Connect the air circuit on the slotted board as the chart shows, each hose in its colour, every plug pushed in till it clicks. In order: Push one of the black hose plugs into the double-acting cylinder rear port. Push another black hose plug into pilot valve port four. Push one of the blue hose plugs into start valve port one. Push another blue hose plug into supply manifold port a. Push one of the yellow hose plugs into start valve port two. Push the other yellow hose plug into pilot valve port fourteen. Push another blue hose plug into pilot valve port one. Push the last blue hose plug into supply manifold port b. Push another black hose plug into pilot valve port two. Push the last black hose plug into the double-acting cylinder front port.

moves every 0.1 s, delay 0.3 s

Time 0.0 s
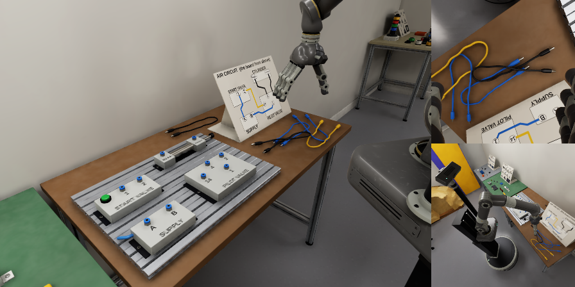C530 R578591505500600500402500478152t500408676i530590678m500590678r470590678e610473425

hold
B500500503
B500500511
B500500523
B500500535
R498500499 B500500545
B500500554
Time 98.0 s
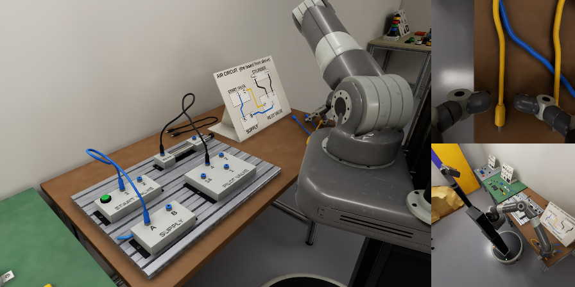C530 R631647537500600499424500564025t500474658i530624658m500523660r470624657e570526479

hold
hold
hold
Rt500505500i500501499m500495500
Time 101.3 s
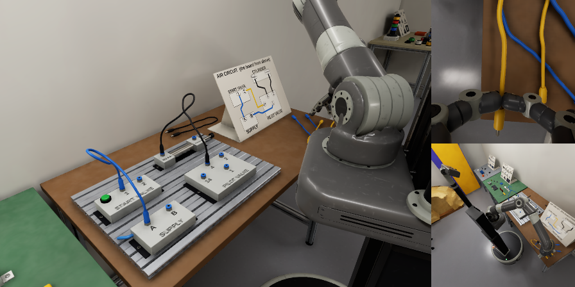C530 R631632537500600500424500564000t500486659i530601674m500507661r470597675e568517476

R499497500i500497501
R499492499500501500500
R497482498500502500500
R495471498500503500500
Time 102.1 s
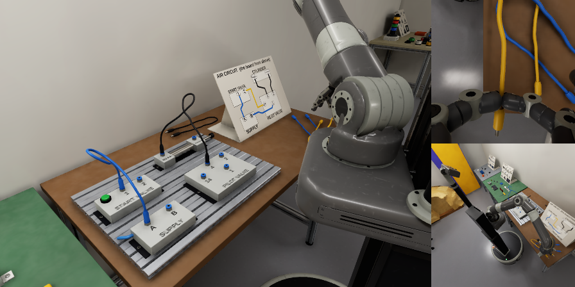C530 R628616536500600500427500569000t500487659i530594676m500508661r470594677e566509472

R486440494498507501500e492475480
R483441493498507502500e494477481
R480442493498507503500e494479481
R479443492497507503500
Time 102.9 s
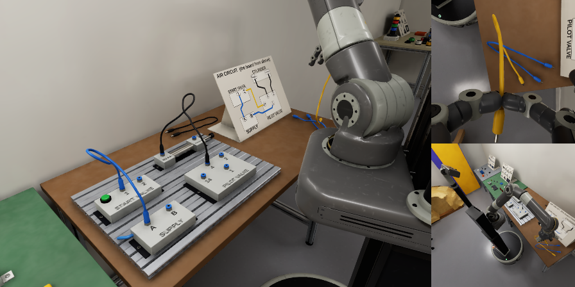C530 R614568531495600497442499582000t500487659i530594676m500508661r470594677e559488453

R463454486496508506500
R459457485495508507500
R456462483495508508500
R454468482495508509500
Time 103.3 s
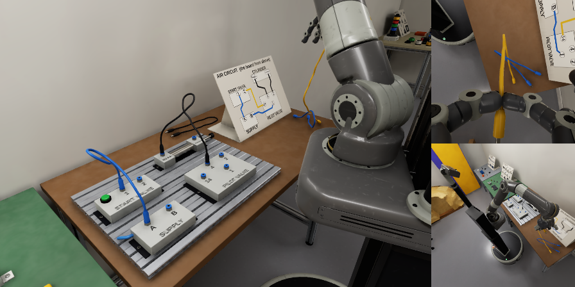C530 R596544524487599494454499589000t500487659i530594676m500508661r470594677e557480444

R451473481495507511500
R449478480494507513500e496490481
R448484479494507514500e495491481
R446490479494506516500e497491479
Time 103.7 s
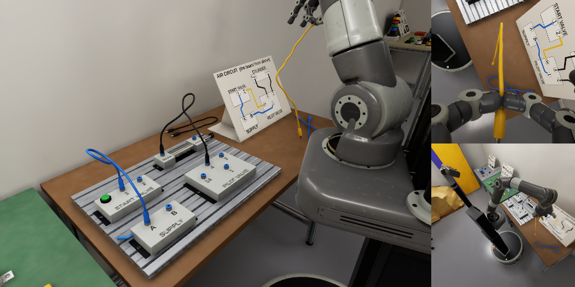C530 R578532517474596491464499593000t500487659i530594676m500508661r470594677e556474433

R447494479494505519500e499492481
R450497480493505521500
R451500482494505522500
R450501484495505522500
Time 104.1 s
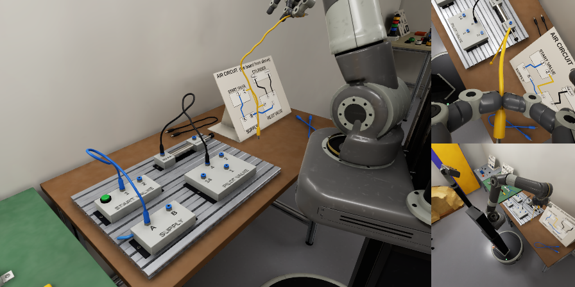C530 R555526507452587487473499596000t500487659i530594676m500508661r470594677e554470424

R448499487496506520500e492497485
R447498491497507517500e486499484
R445497493498508515500e492496479
R443495493499509512500e508491472
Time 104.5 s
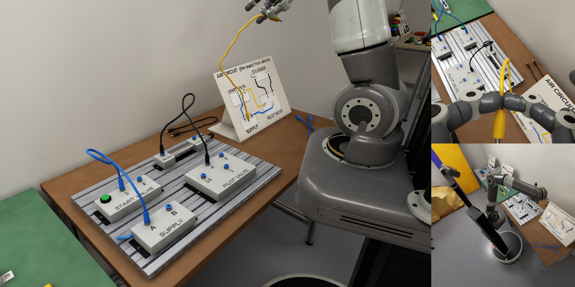C530 R529525500424564487482499598000t500487659i530594676m500508661r470594677e552468417

R443493494500509511500e523487470
R442493495500510510500e529488474
R442494495500510510500e524491478
R443496493500510510500e517494482
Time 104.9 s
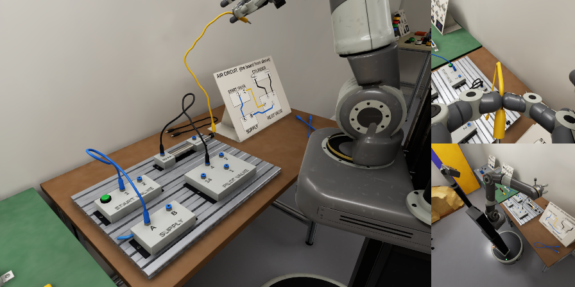C530 R507523498414551495493499600000t500487659i530594676m500508661r470594677e554465406

R447499489500509510500
R453504485500508509500
R461509480501507508500
R467513474502506508500
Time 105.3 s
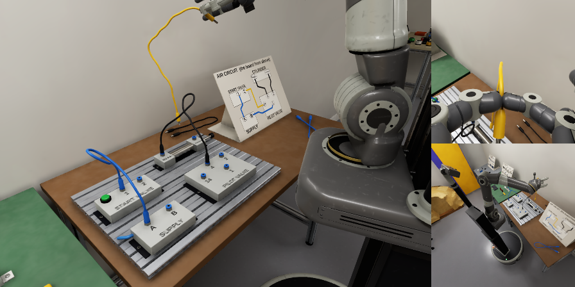C530 R479521494407536507507500600000t500487659i530594676m500508661r470594677e561462399

R472517470501505508500
R475520468501504507500
R476521468502503507500
R476521467502503507500
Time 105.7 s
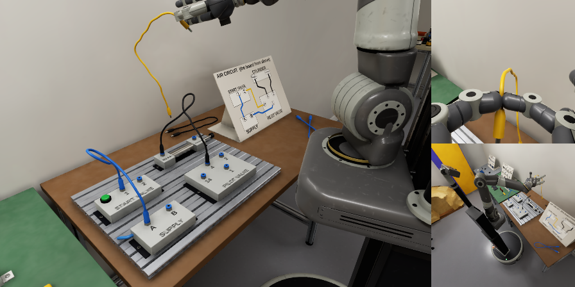C530 R465527482404525515515500599000t500487659i530594676m500508661r470594677e570461396

R476522468501502507500
R477524469501502507500
R480528473501502506500
R484533478501502505500e442514486
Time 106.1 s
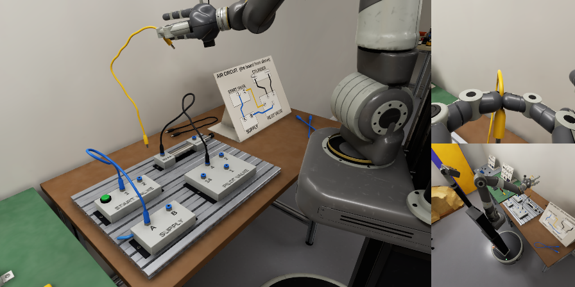C530 R456535470403515518518500598000t500487659i530594676m500508661r470594677e565461395

R488539484500502504500
R491545487
R495549487500500501500
R497550484500500501500
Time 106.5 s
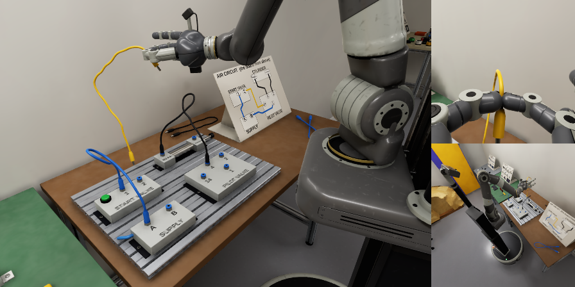C530 R448552459403508522522500598000t500487659i530594676m500508661r470594677e542467389

R495548477
R493546469
R492544465
R492543463
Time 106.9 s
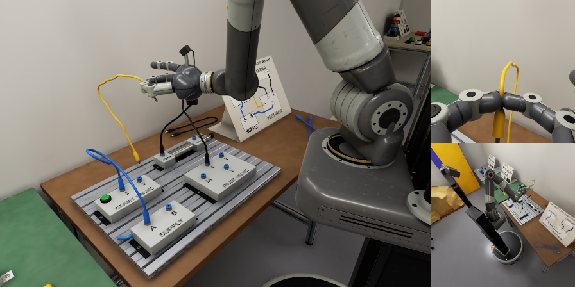C530 R446574450403507522522500598000t500487659i530594676m500508661r470594677e516481387

R491542466
R490539471
R488535479
R487531486
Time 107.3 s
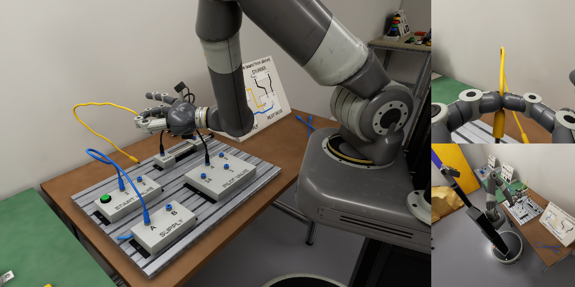C530 R442591437403507522522500598000t500487659i530594676m500508661r470594677e501497379

R487526493
R488520499
R491514501
R494508501
